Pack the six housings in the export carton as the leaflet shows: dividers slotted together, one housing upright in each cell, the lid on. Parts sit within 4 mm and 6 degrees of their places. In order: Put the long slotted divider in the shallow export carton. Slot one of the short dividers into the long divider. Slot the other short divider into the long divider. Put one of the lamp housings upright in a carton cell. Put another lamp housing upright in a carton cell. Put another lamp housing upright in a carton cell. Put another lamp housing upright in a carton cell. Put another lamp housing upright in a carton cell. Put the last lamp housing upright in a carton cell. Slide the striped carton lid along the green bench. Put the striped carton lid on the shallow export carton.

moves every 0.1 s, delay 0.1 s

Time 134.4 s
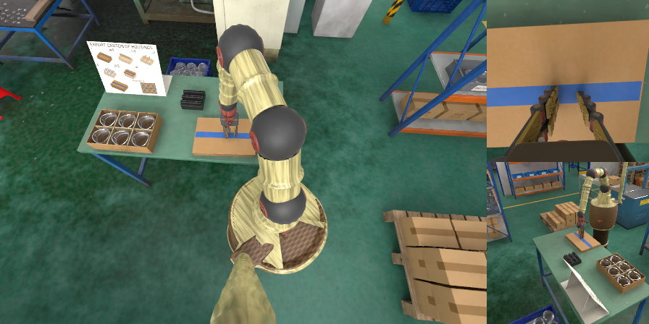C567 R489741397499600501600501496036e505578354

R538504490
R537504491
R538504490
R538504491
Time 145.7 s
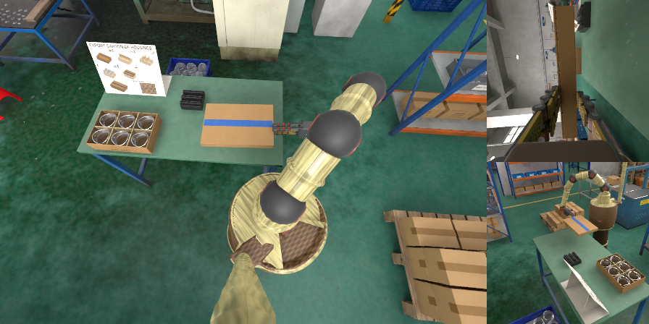C567 R540710383401509505509600500033e587606350

R440498502501500500500
R439499502
R440499502501500500500
R440498502501501500500
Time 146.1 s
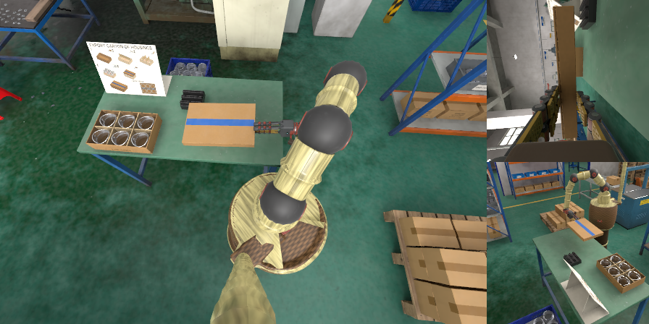C567 R516710385401510505510600501033e573603356

R440498502
R440498501501500500500
R440499502
R440498502501500500500
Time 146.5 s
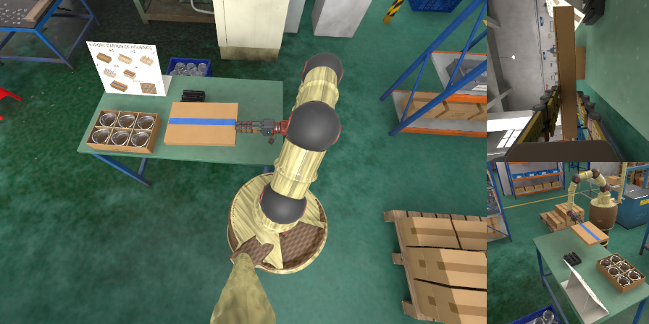C567 R493710386401511506511599502033e556601360

R440499503
R440499502501501499500
R440499502
R440498502501500500500
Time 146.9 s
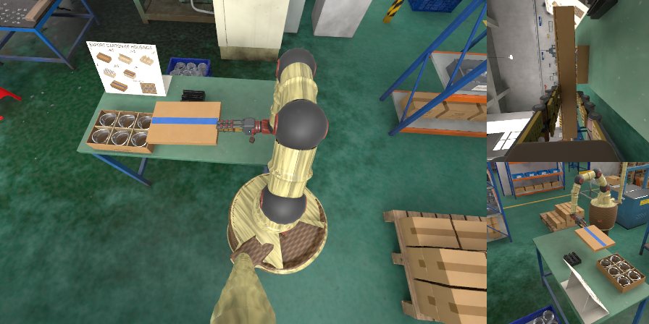C567 R469710388401513507513599502033e537599362

R440498502502500500500
R440498503
R440498503
R440498503501500500500
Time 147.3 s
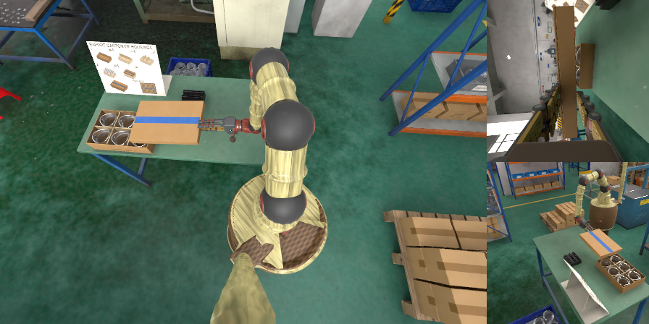C567 R446710389401513507514599504033e518599362

R440498502
R440498502501500500500
R440499502501500500500
R440498503501501500500
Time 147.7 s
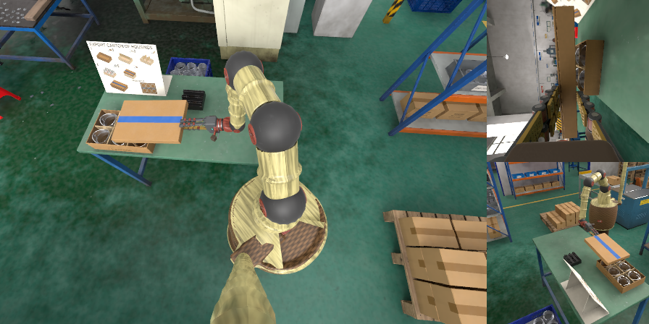C567 R422710391401514507515599504033e501600358

R440498503501501499500
R440497503
R440498503501500500500
R440498503502500500500
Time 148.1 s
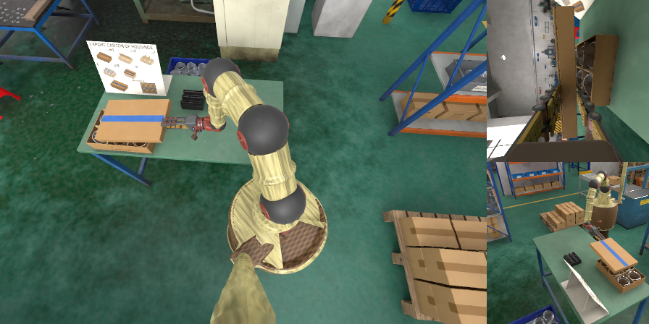C567 R398710393402516508516599505033e486602354

R443501503
R447503503
R458509502
R473513502501501500500
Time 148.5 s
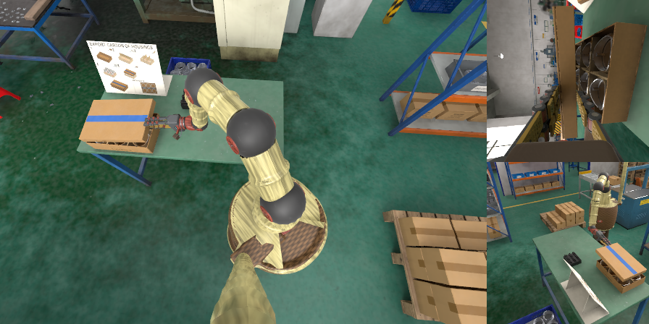C567 R377712394402516508517598506033e475607350

R488513501
R497506500
R501500500500500501500
hold
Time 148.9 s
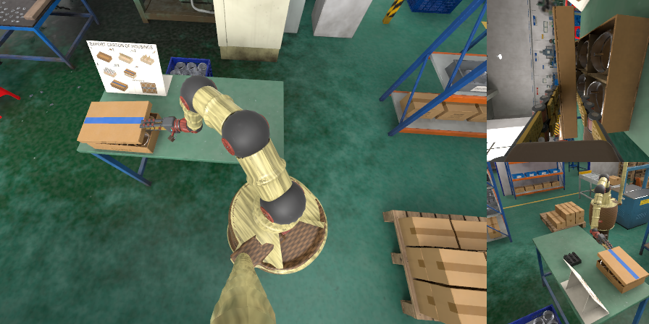C567 R374716394402517509518598506033e472611350

hold
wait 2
R502498500
R503497501500500502500
hold
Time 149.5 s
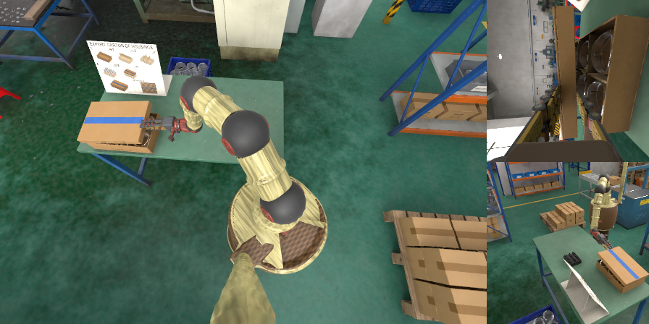C567 R374716394402517509518598506033e473612350

hold
hold
R501505498
R500511497
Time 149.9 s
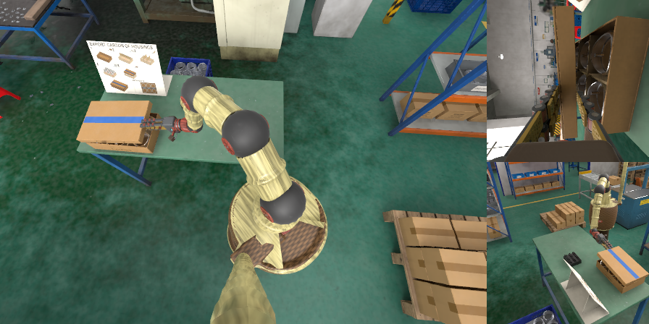C567 R374717394402516509517598506033e472612350

R500516496
R500514497
R503511498
R505506500500501501500
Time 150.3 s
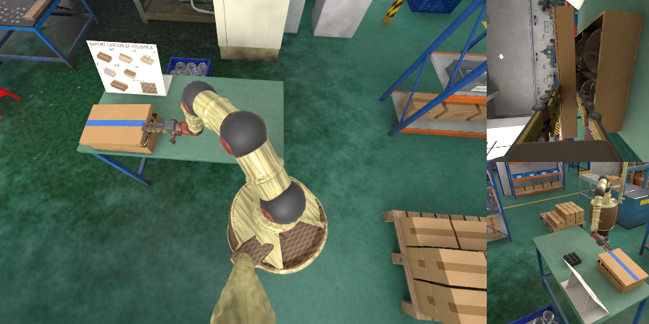C567 R374723393402516509517598506033e471618351

R505503501498502501500
R504503501496502501500
R503504500495501501500
R503504501496501501500
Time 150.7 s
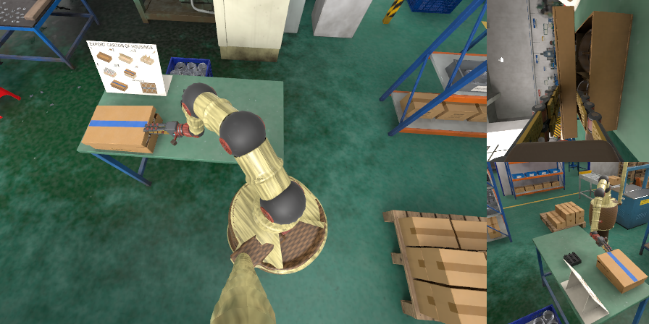C567 R375726394402516510516599501033e471620351

R505503500497500501500
R507502500499500502500
R507505499
R505508499501500503500
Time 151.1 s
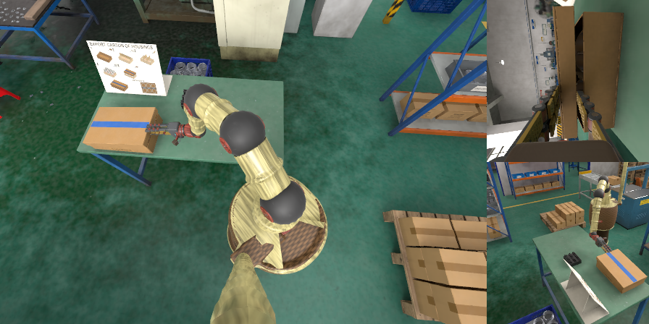C567 R376728394402515509515599499033e472623352

R504510499500500503500
R504510499500500503500
R503511499500500503500
R503513499500500503500
